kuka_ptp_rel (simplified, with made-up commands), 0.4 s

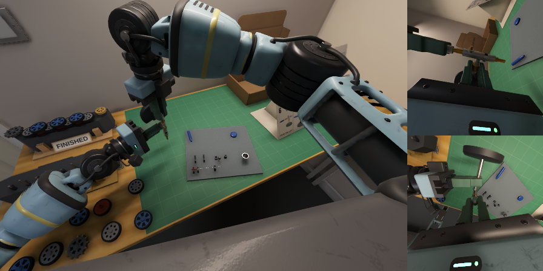R joints 117 2 -81 72 -89 100 -158, 519 39 1044, 0 1 -100, 74 -67 0, 13. L joints 56 40 -51 108 -98 9 -122, 547 52 978, 56 -83 0, 0 0 -100, 13. Torso joints 437. Base. Head -11 50. Camera 173 -15 1343, 62 -13 -77, -20 -98 0

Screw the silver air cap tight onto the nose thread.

R: PTP_REL {A1 -0.24, A2 0.02, A3 -0.15, A4 0.15, A5 -0.16, A6 -0.23, A7 0.09}
R: GRIP(10.0)
L: GRIP(0.4)
